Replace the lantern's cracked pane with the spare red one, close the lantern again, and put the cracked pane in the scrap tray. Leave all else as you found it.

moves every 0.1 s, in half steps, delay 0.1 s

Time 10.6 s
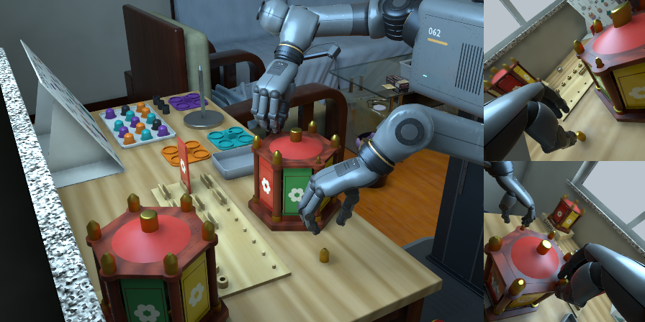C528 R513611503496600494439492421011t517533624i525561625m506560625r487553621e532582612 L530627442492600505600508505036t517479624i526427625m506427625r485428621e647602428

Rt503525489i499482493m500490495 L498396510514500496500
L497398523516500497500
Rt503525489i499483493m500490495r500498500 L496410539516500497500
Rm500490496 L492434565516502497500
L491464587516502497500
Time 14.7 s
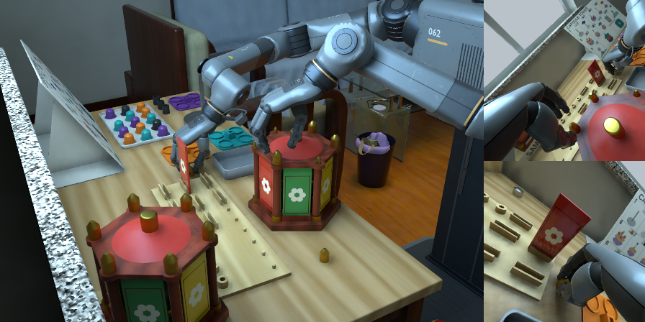C528 R461648523493600497405492470006t516536623i524558625m506558625r487551621e533594609 L510603468492600500600508504035t517479624i526427625m506428625r485427621e617589434

hold
hold
R500504500t503518494i499488496m500493497 L498514501t500494500i499506500m500505500r500505500
R500502500t500499500i500499500m500499500 L498528501
Ri500501500m500501500r500501500 L500532500501500497500t500494500m500505500r500505500e505504498
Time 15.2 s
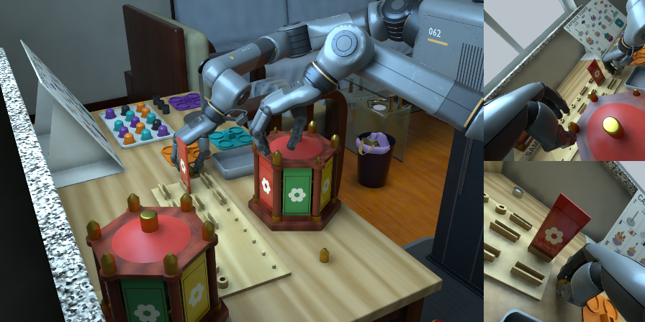C528 R461648523492600497405491470007t516535623i524558625m506558625r487551621e533594609 L510605469491600500600509504030t517477624i526430625m506430625r485429621e617590434

Rt500499500i500501500m500502500r500502500 L500528500t500495500i499506500m500505500r500505500e505504498
Rt500499500i500502500m500503500r500503500 L498516501t500495500i499506500m500505500r500505500
R502500499i500503500m500503500r500504500 Lt500495500i499506500m500505500r500505500
R502484499t501492499i501508499m500509499r499512500 Lt500495500i499506500m500505500r500506500
R502464499t501486500i501515499m500515499r498518500 L502500499t500495500i499506500m500505500r500506500
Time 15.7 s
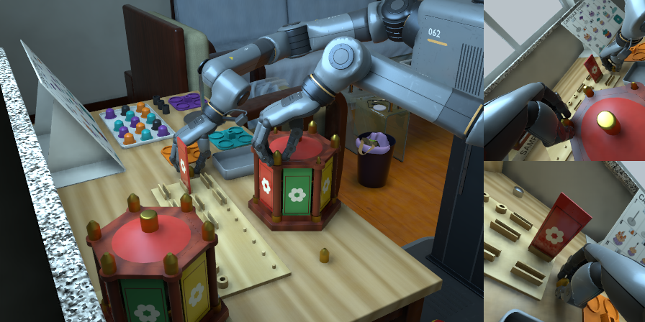C528 R461648523492600497405492470012t516532623i525561625m506562625r487554621e533594609 L510610469493600500600507504016t517470624i525438625m506437625r486436621e618591434

R511442500499498498500t501489500i501511499m500511499r499515500e500486511 L502500499t500500499i499506500m500505500r500506500
R529430500498494496500t500494501i501506500m500505500r499510500 Li500502499m500506499r501506500
R556434499495486494500 Lt501485495i499510496m500504498r501506500
R578442498492480493500i500499500m500499500 Lt503470488i499517492m500506496
R591448497491478491500t500501500i500499500m500499500 Lt505460481i498522490m500509495
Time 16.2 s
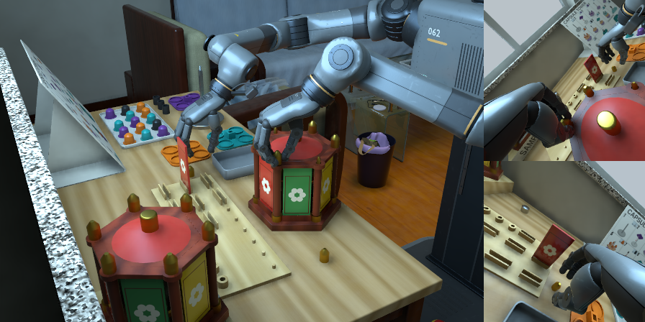C528 R470633523496600494407494463037t517520624i526573624m506573625r485572621e533589614 L510610469493600500600507504009t517467623i524442625m506442625r487446621e618591434

R594448495491476489500 Lt504467486i498519492m500508496
R593450491491476489500 Lt505469486m500509496
R589448484491476489500 Lt506466484i498522490m500510495
R584448467490476487500 Lt506465482i498523489m500511494
R576446450490474487500
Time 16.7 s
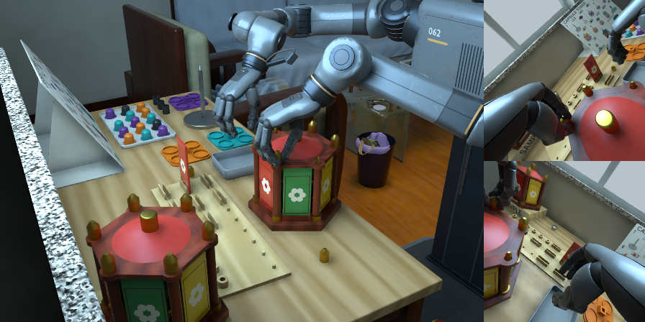C528 R496618520507599485417498444035t517521624i526573624m506573624r485573621e537584625 L510610469493600500600507504006t516465623i524442625m506441624r487447621e618591434

R568446437491474489500
R562448428491476489500
R559450425492478488500
R556452429491478489500
R549464439491480491500
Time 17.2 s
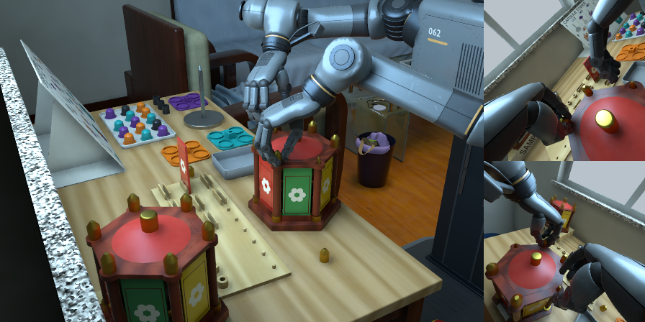C528 R513605503520596481430500429035t517521624i526573624m506573624r485573621e533584614 L510610469493600500600507504006t516464623i524442625m506441624r487447621e618591434

R540478452493484494500
R529500467496490495500
R519518483
R508526494
R504524498
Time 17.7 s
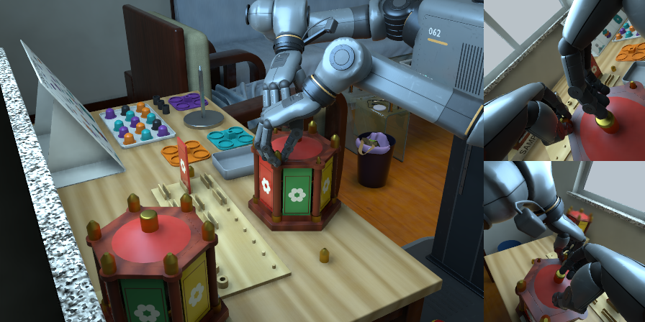C528 R523602492528594479439500421035t517521624i526572624m506573624r485573621e530586605 L510610469493600500600507504006t516464623i524442625m506441624r487447621e618591434

R500520500
R500520500
Ri500501501
hold
L497494497
L497482497
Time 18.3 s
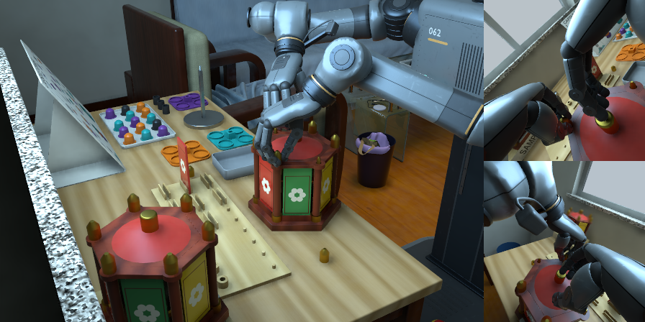C528 R523603492527593477439498421035t517521624i526572624m506573624r485573621e531587606 L511610469493600500600507504006t516464623i524442625m506440624r487447621e618591434

L498470496
Ri500502502 L507464490t508466483m500513494
R500518500 L517464479t508473488i498520491m500512495
R500510500 L536478458t507477491i499517493m500510496
R500502500i500503501 L554500439
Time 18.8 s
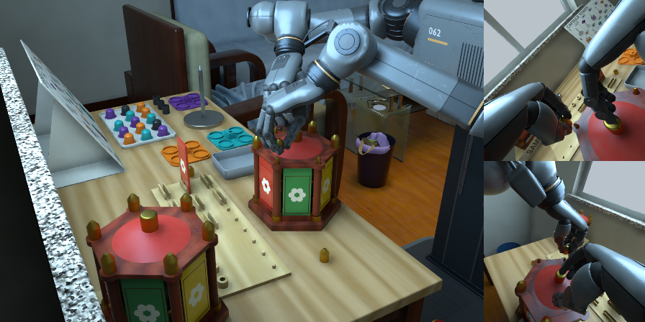C528 R523602492527593476439498421034t517521624i526571625m506573624r485573621e531587606 L512602467492600500600508504006t516464623i524442625m506440624r487447621e619588433

R497490497 L553530437t505476490
R491476495503500503500i500503500e496494486 L543558450t505473489i498518492
R478478495508502512500i500500499 L527582473t505472488i498519492m500510496
R465490491512502521500i500499499 L511596491
R452500486513502529500 L500602500
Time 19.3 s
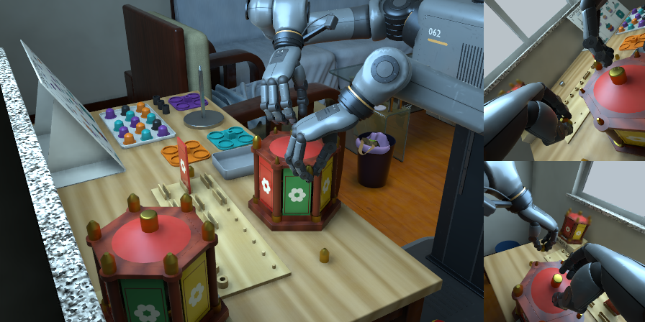C528 R521599491525594479439499421036t517521624i526574626m506573624r485573621e530585603 L524610453492600500600508505006t517465623i524442625m506441624r487447621e635593427

R442504482515502533500 L498604501
R447508484516502530500 L500600500e513536510
R459512486511500526500 L502592499e513532510
R466518489505500515500 L503570501e509528509
R473522493 L501546502e505518506
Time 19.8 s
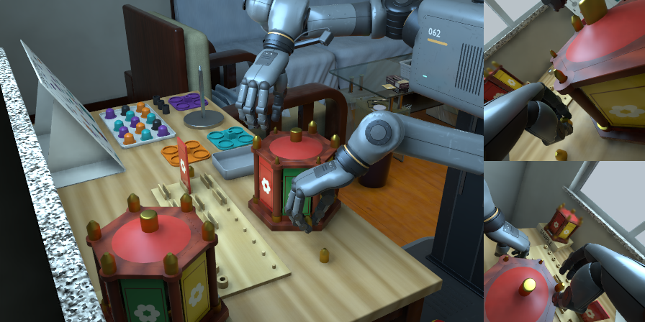C528 R506601487497600493439493421035t517521624i526573625m506573624r485573621e528579595 L524640453493600500600507504006t517464623i524442625m506441625r487447621e639604430

R483516497 L500530500
R493506499500500500500 L500518500
L500510500
L500504500
hold
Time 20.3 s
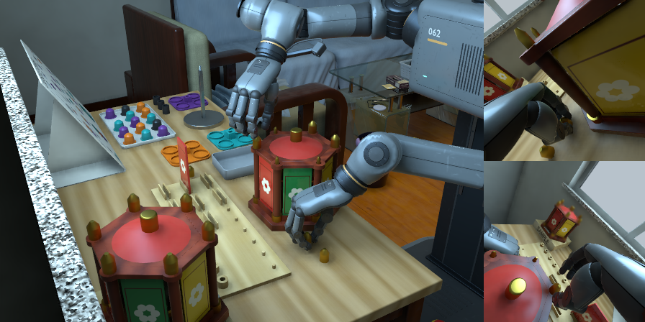C528 R502604486495600493439492421035t517521624i526573625m506573624r485573621e528580594 L524648453492600500600508504006t517464623i524442625m506441625r487447621e640607431

Lt506471487i498521491m500511495
R500502500t500503500i500496500m500497500r500496500 Lt505476490i499517493m500508496
R500512500t500505500i499494500m500495500r501494500 Lt502492498i500506498m500503499
R498524501t500505500 L500500500t500501500i500499500m500499500r500499500
R498530501t500505500i499494500m500495500r501494500 Lt500501500i500499500m500499500r500498500
R497528499t500504500i499494500m500495500r501494500 Lt500501500i500498500m500498500r500497500
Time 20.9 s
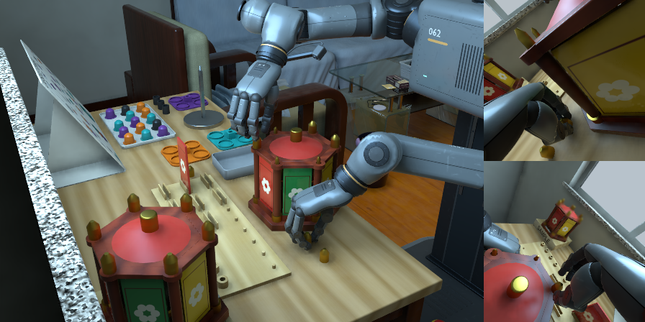C528 R502606486495600493439492421027t517525624i525568625m506569624r486568621e528581594 L524648453492600500600508504009t517466624i525441625m506440625r487447621e640607431

R500516500t500504500i499494500m500495500r501494500 Lt500502500i500498500m500498500r500497500
Rt500504500i499493500m500495500r501494499 L502498499t500505500i501494500m500494500r499493500
Rt500504500i499493500m500495500r501494499 L501484502t500512500i501488499m500488500r499488500
R500500500t500505500i500498499m500495500r501494500 L500464500i501488499m500489500r499484500
Rt500505500m500495500 L500432500502500499500i501493500m500494500r499488500
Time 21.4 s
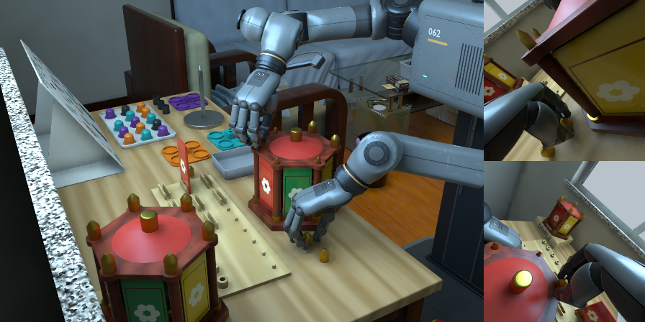C528 R502610486495600493439492421014t517531624i525560626m506562625r486559621e528582595 L524647453493600500600507504021t516472624i525435625m506433625r486440621e640606431

Rt500501500i500495499m500499500r500495500 L500406500504500500500
Rt501514495i499487497m500497498 L500396500510500498500
Rt503525489i498481493m500494496 L499392498514500498500r500499500
Rt503528488i498480492m500492496 L498388496516500497500
L501392502516502497500
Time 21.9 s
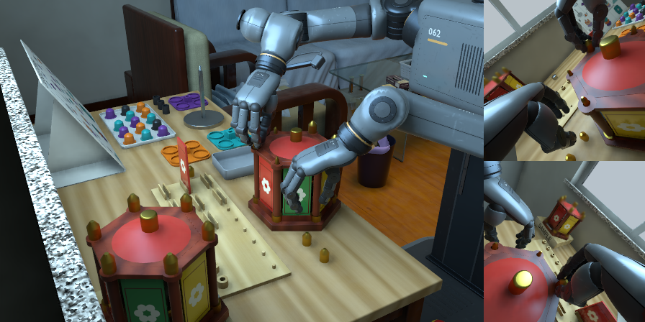C528 R502610486495600493439492421008t517534623i524558625m506559624r487552621e528582595 L524623453493600507600506505035t516479624i526427625m506427625r485428621e638597428

Rt504528488i498480492m500491497r500499500 L502402519518502496500
Rt505530487i498479491m500490496 L503412540520500495500e476466500
Rt505531485i498478490m500490495 L504442568520500495500
Rt505533484i498477489m500490495 L507474593518500496500
Rt506535482i498476488m500489494 L507498600516502497500
